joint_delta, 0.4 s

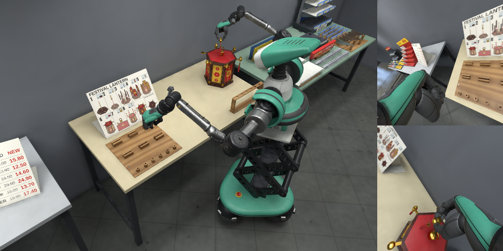R joints 116 73 -79 95 88 -82 17, 538 -368 369, -1 1 -100, 99 11 -1, 11, tips 15 34 124, 24 58 125, 7 60 125, -10 42 56, -22 41 51. L joints 112 87 -79 91 73 -81 28, 495 552 329, 1 0 -100, -90 -44 -1, 0, tips 21 -44 80, 17 -46 124, 6 -44 74, -10 -40 67, -22 -39 60. Torso joints 223. Base. Camera -113 1374 1323, 32 -64 -69, -88 -47 3

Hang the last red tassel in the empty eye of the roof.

R495327472265370509598489t501510497i499495498m500494497r500500500l501500500 L499500500500501500500500t500500500i500499500m500500500r500500500l500500500 B500500500
